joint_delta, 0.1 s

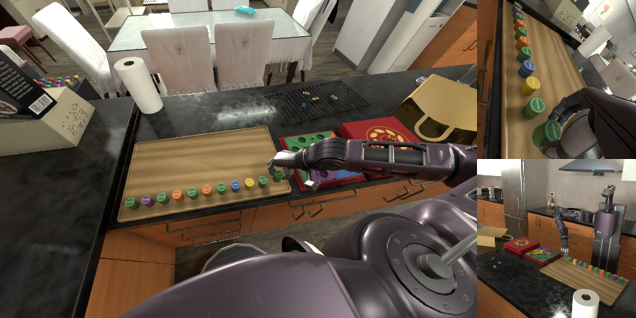R joints 86 93 -115 139 55 -36 21, 329 -237 64, 0 0 -100, 80 60 0, 26, tips 13 17 104, 20 56 105, 5 56 106, -8 34 51, -17 33 46. Torso joints 666. Base. Head -19 56. Camera 118 -26 546, 54 -18 -83, -32 -95 0

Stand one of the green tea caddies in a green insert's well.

R519518544476629479387485t500513497i499495499m500493497r500500498l500500498 B500500500
